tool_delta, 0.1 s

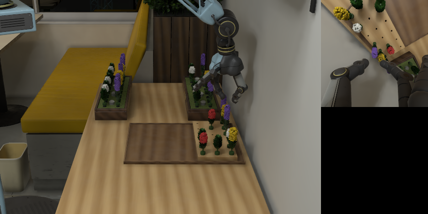R 250 596 1498, 12 98 15, -75 -1 66, 30, tips 0 -28 176, 30 125 157, 0 25 178, -30 125 157. Base. Camera 780, 0 39 92, 100 0 0

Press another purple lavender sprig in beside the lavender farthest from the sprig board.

R503498506501500500499t500500500i500500500m500500500r500500500 B500500500
